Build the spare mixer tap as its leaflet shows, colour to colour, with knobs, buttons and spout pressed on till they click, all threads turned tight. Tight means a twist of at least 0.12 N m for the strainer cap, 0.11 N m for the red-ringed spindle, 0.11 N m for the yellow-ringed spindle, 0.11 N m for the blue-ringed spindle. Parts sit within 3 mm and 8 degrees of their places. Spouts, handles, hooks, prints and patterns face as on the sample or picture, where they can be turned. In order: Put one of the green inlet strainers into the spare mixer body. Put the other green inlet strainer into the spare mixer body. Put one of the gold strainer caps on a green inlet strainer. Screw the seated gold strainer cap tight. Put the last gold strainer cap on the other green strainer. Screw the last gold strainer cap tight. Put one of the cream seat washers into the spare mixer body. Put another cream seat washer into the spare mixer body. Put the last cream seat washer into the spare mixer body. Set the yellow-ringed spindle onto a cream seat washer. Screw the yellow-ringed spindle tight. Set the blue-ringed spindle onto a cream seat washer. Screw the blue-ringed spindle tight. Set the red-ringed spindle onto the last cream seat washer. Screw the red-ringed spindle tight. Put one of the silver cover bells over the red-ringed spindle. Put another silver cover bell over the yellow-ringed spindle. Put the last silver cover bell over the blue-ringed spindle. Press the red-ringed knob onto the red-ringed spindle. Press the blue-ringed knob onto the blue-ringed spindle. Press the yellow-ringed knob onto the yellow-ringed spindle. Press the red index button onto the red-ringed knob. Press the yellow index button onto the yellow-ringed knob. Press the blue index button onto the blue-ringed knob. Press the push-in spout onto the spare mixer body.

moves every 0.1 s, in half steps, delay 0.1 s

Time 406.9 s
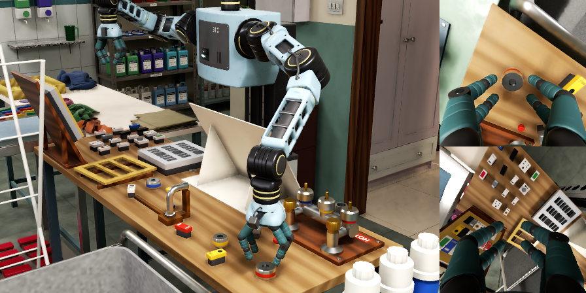C517 R400578768500600500597500475027t519478631i519522631m481522631r481478631e441555824 L524652537500600500409500541048t519532631i519468631m481468631r481532631e553558597

hold
hold
L502510502
L502524504
L502542504
L502548504
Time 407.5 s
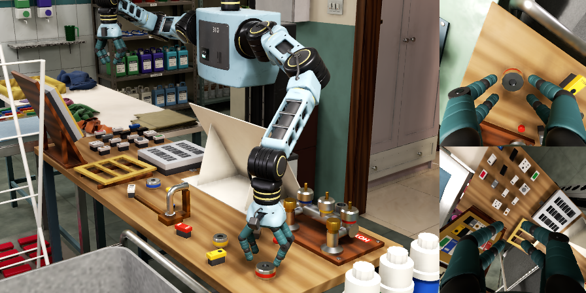C517 R400578768500600500597500475027t519478631i519522631m481522631r481478631e441555824 L525654538500600500409500541048t519532631i519468631m481468631r481532631e553559597

L502542502
L502528502
L502514502
hold
hold
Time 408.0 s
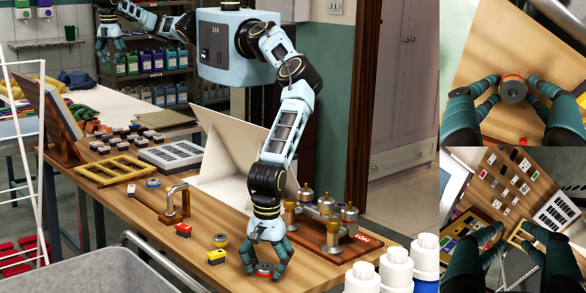C517 R400578768500600500597500475027t519478631i519522631m481522631r481478631e441555824 L525662538500600500409500541048t519532631i519468631m481468631r481532631e549564596

Lt500494500i500506500m500506500r500494500
Lt500488500i500512500m500512500r500488500
Li500512500m500512500
Lt500497500i500506499m500506499r500494499
Lt500493497i500512496m500512496r500489496
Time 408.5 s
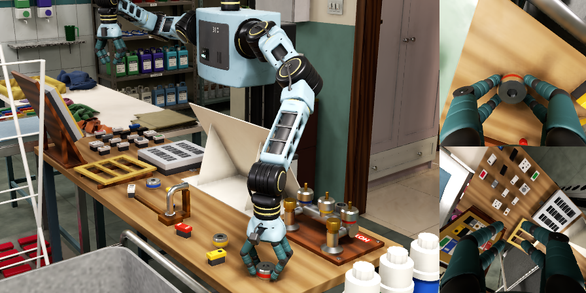C517 R400578768500600500597500475027t519478631i519522631m481522631r481478631e441555824 L525662538500600500409500541034t519525631i519474631m481474631r481525631e549564596

Lt500489496i500518494m500517494r500484494
Lt500490497i500514496m500513496r500488496
L500496502
L500492502
L500482502
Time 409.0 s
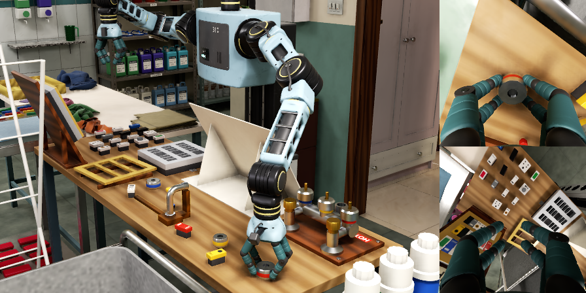C517 R400578768500600500597500475027t519478631i519522631m481522631r481478631e441555824 L525662538500600500409500541030t519523630i519477631m481478631r481521630e549564596

L502470502
L502456502
L502448502
L500452502500500502500
L500462502
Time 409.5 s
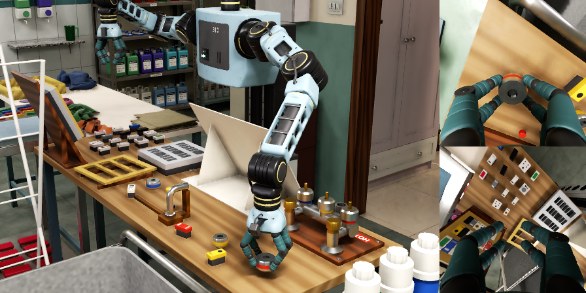C517 R400578768500600500597500475027t519478631i519522631m481522631r481478631e441555824 L525655538500600500409500541030t519523630i519477631m481478631r481521630e553560597

hold
hold
hold
hold
L511492507500498500500
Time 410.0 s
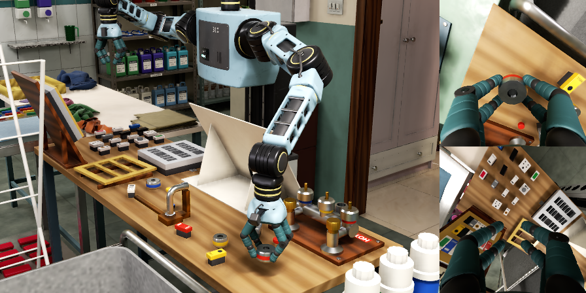C517 R400578768501600500597500475027t519478631i519522631m481522631r481478631e441555824 L525651538500600500409500541030t519523630i519477631m481478631r481521630e555557597

L522484513
L540472525500496500500
L555462535500494500500
L574450545500492500500
Re500500500 L588442553500492500500t500490497i500516495m500513496r500487496e589450549
